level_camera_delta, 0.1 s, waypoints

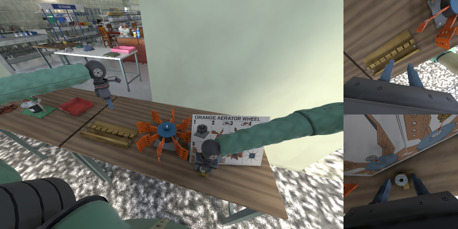R 178 673 287, -1 100 0, 96 1 -28, 53. L -363 414 550, 0 100 -1, 48 -1 -88, 36. Base. Camera 697, 0 66 75, 100 0 0

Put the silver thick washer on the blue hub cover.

R501500500500500499447 L501500500501499500500 B500500500
